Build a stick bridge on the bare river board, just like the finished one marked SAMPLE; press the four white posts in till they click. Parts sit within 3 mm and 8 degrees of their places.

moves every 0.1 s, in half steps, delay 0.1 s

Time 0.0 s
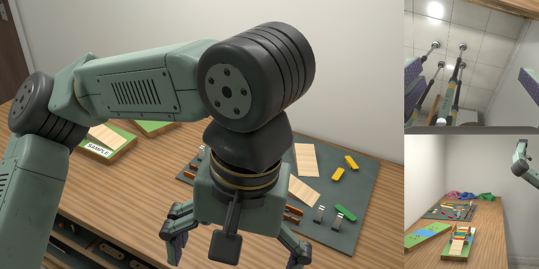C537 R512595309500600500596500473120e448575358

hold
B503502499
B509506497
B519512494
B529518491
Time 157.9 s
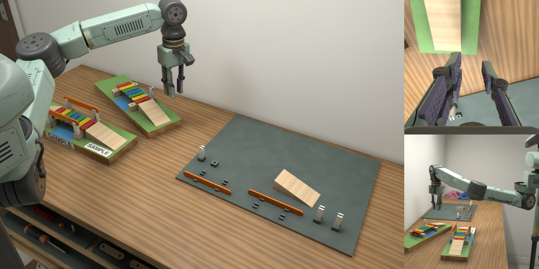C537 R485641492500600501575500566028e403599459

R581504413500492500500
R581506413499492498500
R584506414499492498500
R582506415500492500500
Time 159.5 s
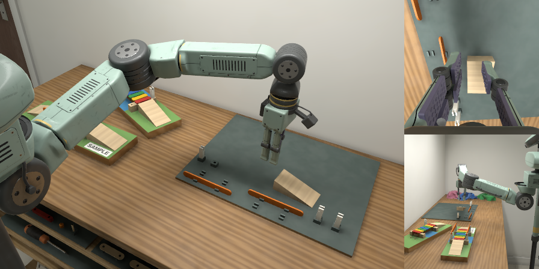C537 R552646421500600500558500581028e465596440

R581506416500494497500
R581508416500494497500
R581510416502494499500
R578516419502496499500
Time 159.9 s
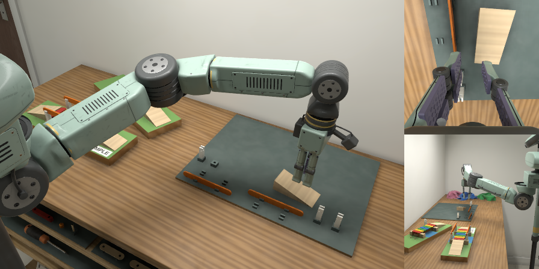C537 R569647403500600500554500584028e482598424

R569520427
R553528446500498497500
R536528466
R520526483
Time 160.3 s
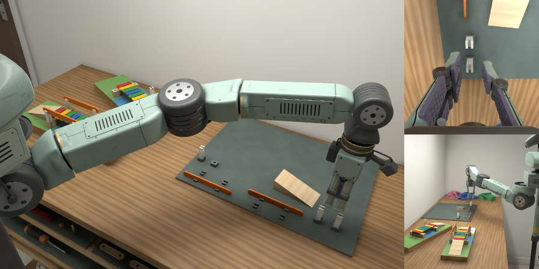C537 R582651388499600500552500585028e494602403

R509520492
hold
R501502502
hold
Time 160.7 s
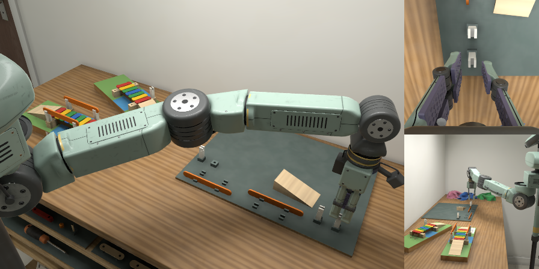C537 R585655386500600500552500585028e496605400

hold
R501506502
R500514503
R500528503
R500538500500500500489
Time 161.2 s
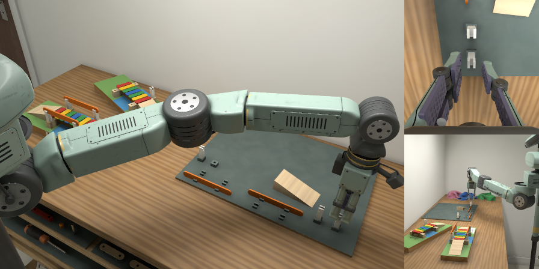C537 R585656386500600500552500585028e496605400

R500534500
R500520500
R500506500
hold
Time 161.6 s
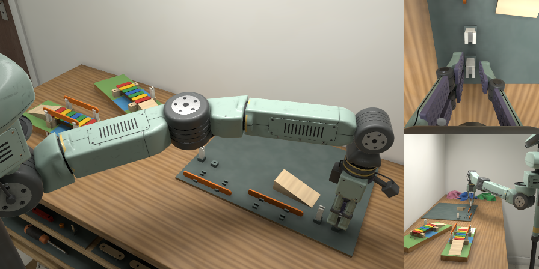C537 R585662386500600500552500585018e496608402

hold
R500500500500500500483
hold
hold
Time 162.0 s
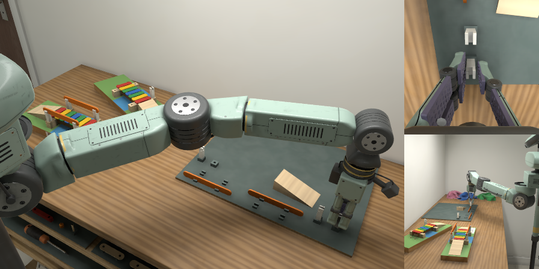C537 R585663386500600500552500585014e496608402

hold
R500500500
hold
hold
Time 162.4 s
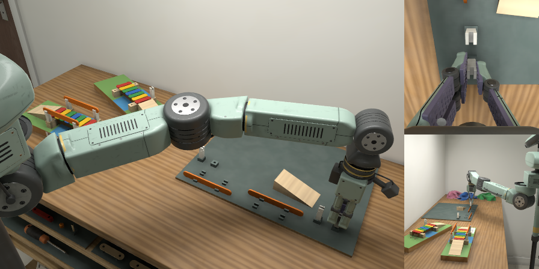C537 R585663386500600500552500585011e496608402

hold
R500486500
R500470500
R497452505
R491444511
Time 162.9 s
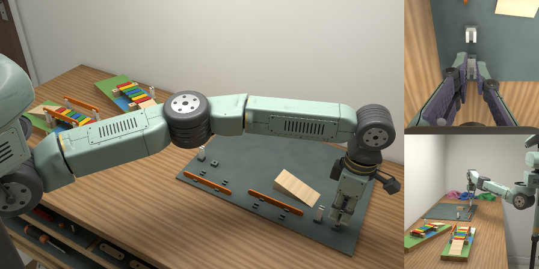C537 R585659386500600500552499585011e496607401

R479446524
R465452536
R451462553
R442468564498502501500
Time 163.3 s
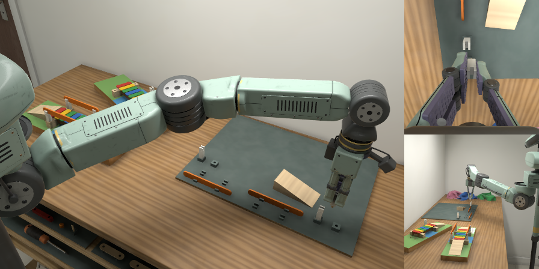C537 R580648392501600501552499585011e493601407

R431476576498504501500
R423482583500504503500
R419488587500506503500
R419494587500506503500
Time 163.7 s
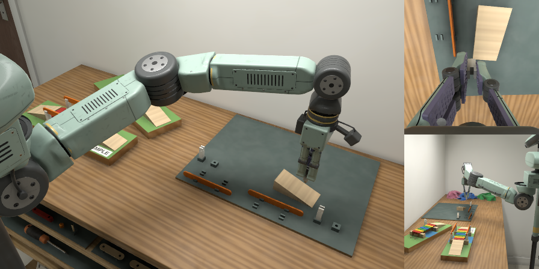C537 R565644407501600501554499584011e480596426

R417494588498506501500
R417494588498506501500
R420494588498508501500
R420494588500508503500
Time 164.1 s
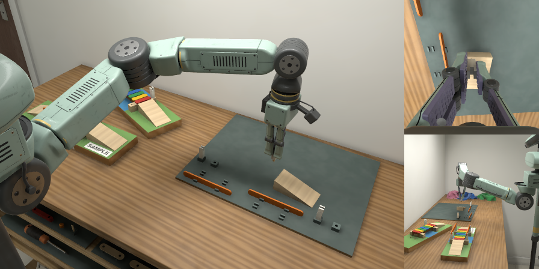C537 R549642425501600500558499582011e463595441

R420494585500506503500
R419494587500506503500
R419494589498506501500
R420494588500508500500
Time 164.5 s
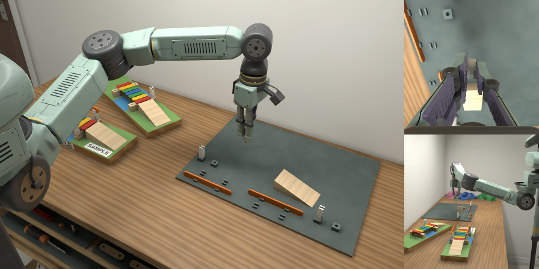C537 R532641443500600500562500579011e445594451

R420494585500508500500
R419494587501506502500
R419494587500506503500
R419494589501506502500
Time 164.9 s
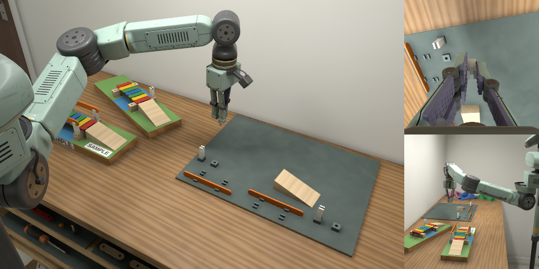C537 R516640461501600500566500575011e429595456

R419494589500506500500
R419494587500508500500
R419494587500508500500
R422494584501506502500
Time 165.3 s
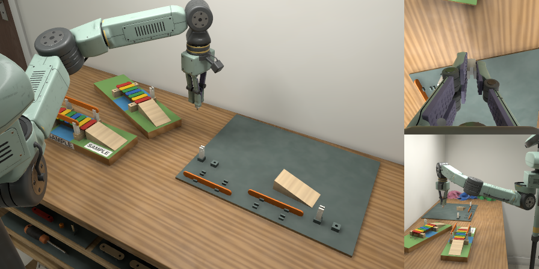C537 R499638479501600500570500572011e414596458

R422492587501506502500
R420494588501506502500
R419494587500506500500
R420494585501506502500
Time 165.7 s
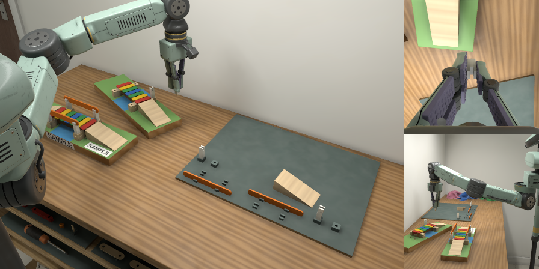C537 R483637497500600500573500569011e405597458

R420492585501508502500
R419494587501508502500
R419496587500506500500
R422498587501504502500
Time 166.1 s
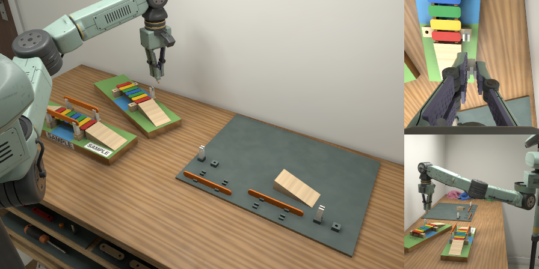C537 R466636515500600499576500565011e400597458

R425504581503504500500
R431510576503504500500
R440520565
R451528556501502502500
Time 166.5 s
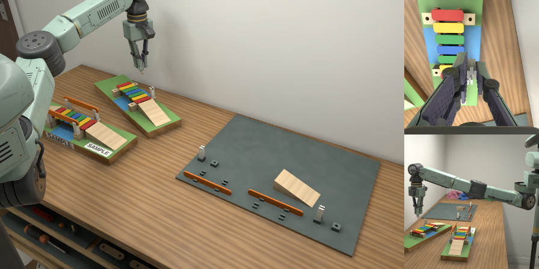C537 R451637532501600499578500562011e402598458

R465536542
R475542529
R485546519
R494546511
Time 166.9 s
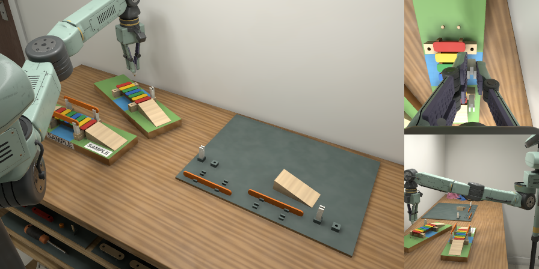C537 R443644540500600500578500562011e406602459

R498534504
R501522502
R500510500
hold
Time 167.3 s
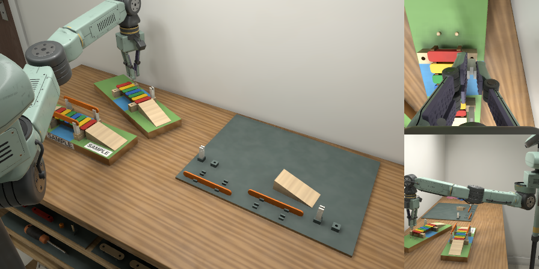C537 R443651540500600500578500562011e405605460

R500500500
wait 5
R500502500
R500504500
R500510500
R500514500
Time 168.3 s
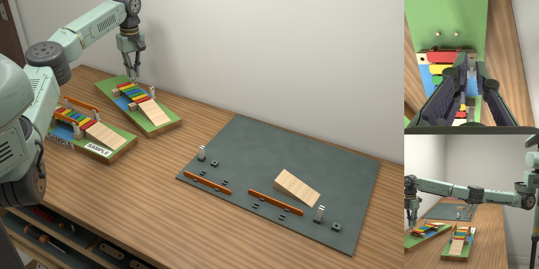C537 R443651540500600500578500562011e404606460

R500518500
R500518500
R500514500
hold
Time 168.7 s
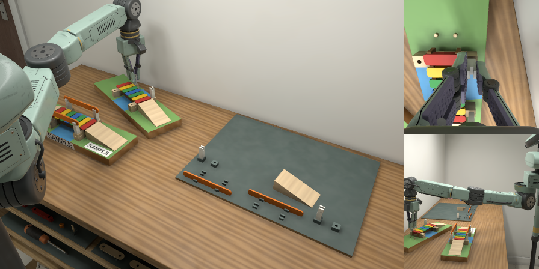C537 R443654540500600500578500562011e404607460

hold
R500506500
R500504500500500500514
R500502500500500500513
hold
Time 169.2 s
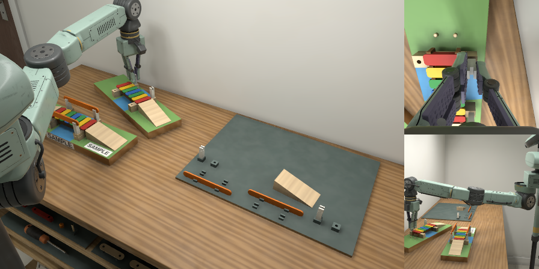C537 R443654540500600500578500562013e403607460

hold
R500498500
R500486500
R500472500
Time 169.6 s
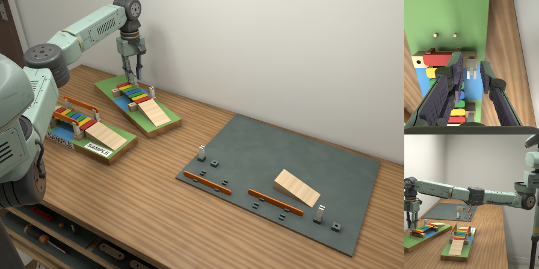C537 R443654540500600500578500562024e403607460

R502454499
R506448495500500500504
R520454480
R534466463
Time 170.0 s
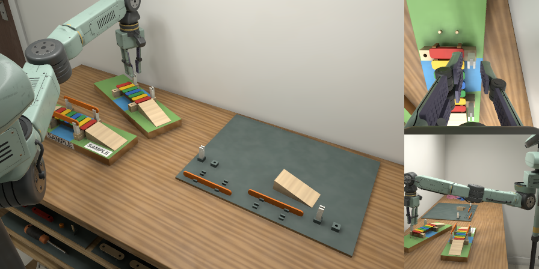C537 R443646540500600500578499562025e406603460

R551478443
R565486425500498500500
R575496416500496500500
R577500415497494500500
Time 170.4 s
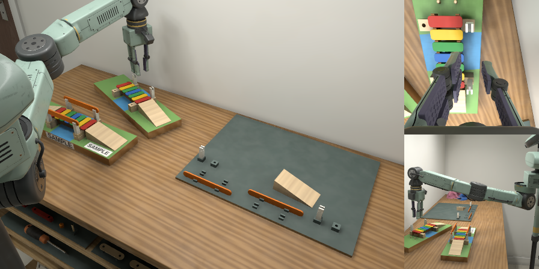C537 R453641529500600501578499562028e400600458

R578504413497494500500e498508501
R580504412499494498500
R580506412499494498500
R578506413497492500500
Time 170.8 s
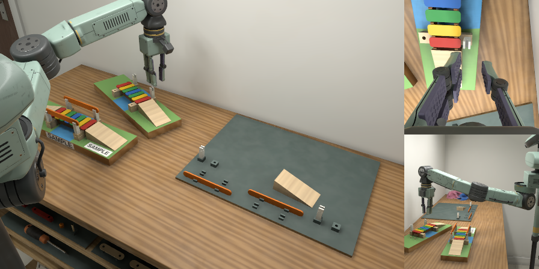C537 R469641511500600501576499566028e398601458

R581506413497492500500
R580504412499492498500
R577504415499494498500
R578504413499494498500
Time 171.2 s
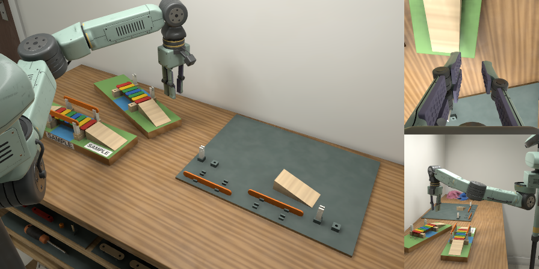C537 R485642494500600501572500570028e403600459

R580506412497494500500
R577506415500492500500
R580504412500492500500
R578504413499492498500
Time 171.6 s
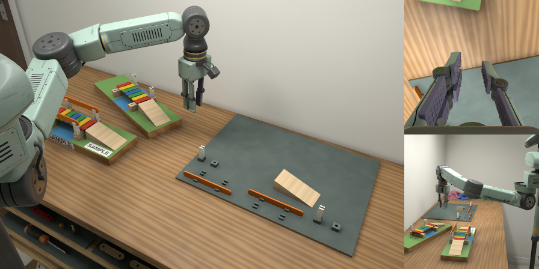C537 R501643476500600500568500573028e413599459

R578504413499494498500
R577506415500494500500
R575506416500492500500
R577504415499492498500
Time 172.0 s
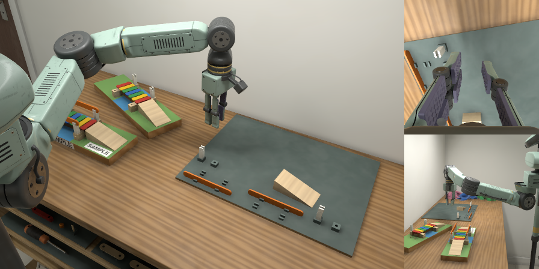C537 R517644458500600501565500576028e428597457

R578504413499492498500
R577504415500494500500
R577506415500494500500
R580504412499492498500
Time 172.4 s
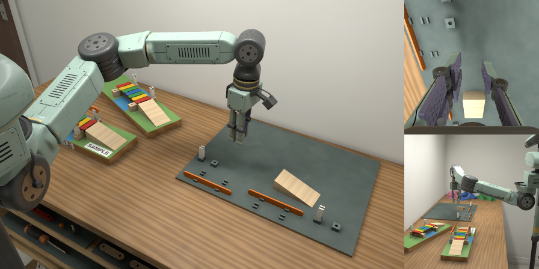C537 R532645440499600500560500580028e444597452

R577504415499492498500
R577504415500494497500
R578506413502494499500
R578506413502494499500
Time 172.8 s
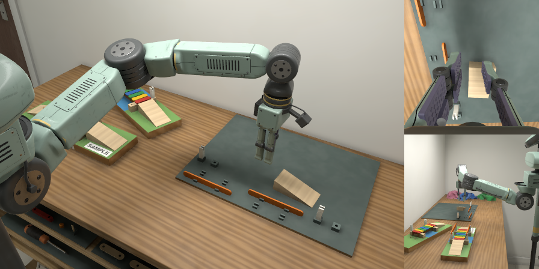C537 R548646422500600500556500583028e461597443

R577508415499494498500
R575510416499496498500
R574516420
R566520427502498499500
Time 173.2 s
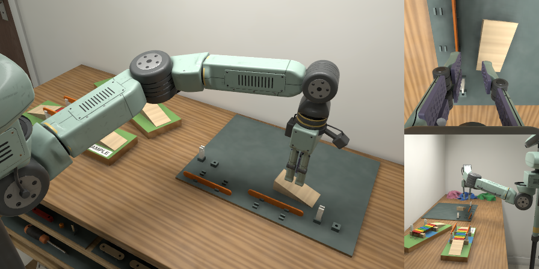C537 R564648405499600499553501585028e478598428

R551526445
R534528465
R518524484
R508518493
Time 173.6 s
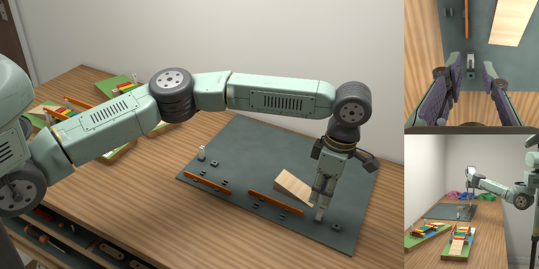C537 R575653392499600500552500586028e488602415

hold
hold
hold
R500500500
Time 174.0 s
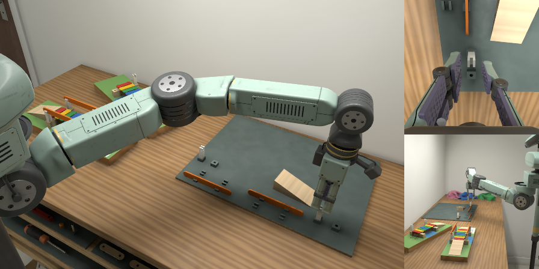C537 R576655392500600500552500586028e489603415

R500502500
R500506500
R498514501
R498528501
R500540500500498500489
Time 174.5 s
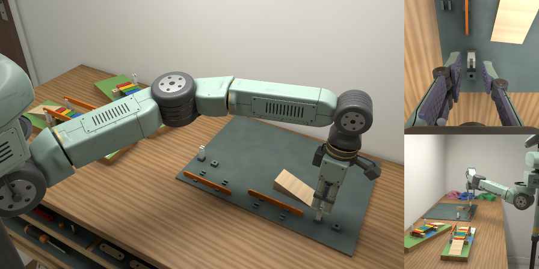C537 R576656392500600500552500586028e489603415

R502534499
R500520500
R500508500
hold
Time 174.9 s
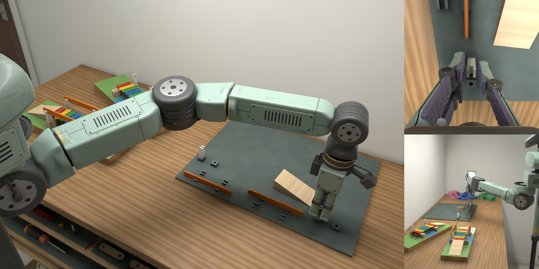C537 R576662392500600500551500586017e489606416

hold
R500500500500500500483
hold
hold
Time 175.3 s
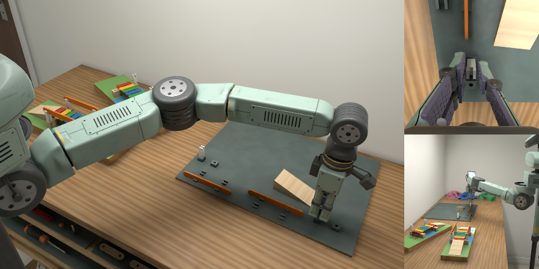C537 R576663392500600500551500586016e489606416

hold
hold
hold
hold
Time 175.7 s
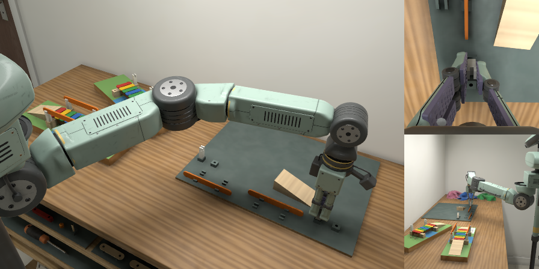C537 R576663392500600500551500586011e489606416

hold
R500486500
R498470501
R495456504
R488454511
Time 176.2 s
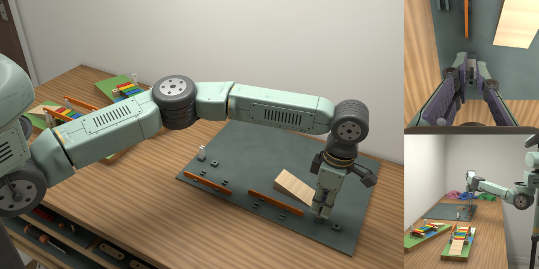C537 R576660392500600500551500586011e489605416

R471456525500502500500
R452464539
R434472558500502500500
R423476567498504501500
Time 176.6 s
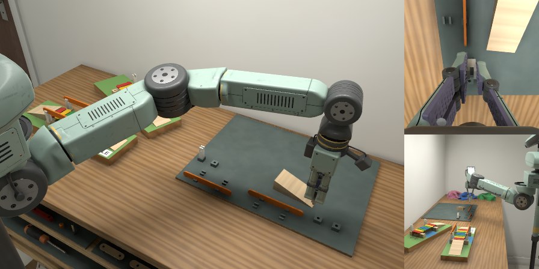C537 R570652396500600501552499586011e484600422

R414484575498506501500
R411488578498506501500
R408492580500508503500
R408492577500508503500
